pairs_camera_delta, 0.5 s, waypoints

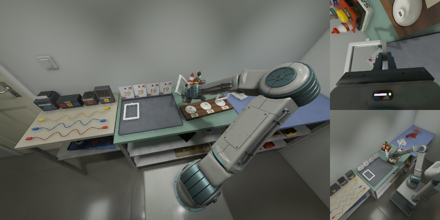R 140 -103 836, -15 -1 99, -27 96 -3, 13. Base. Camera 714, 0 -67 -74

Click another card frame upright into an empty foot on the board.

position x=+79 y=+7 z=-14 rotation rx=-7.7 ry=-1.8 rz=+35.3 grip=-13 | base forward=+0 left=+0 turn_left=+0.0
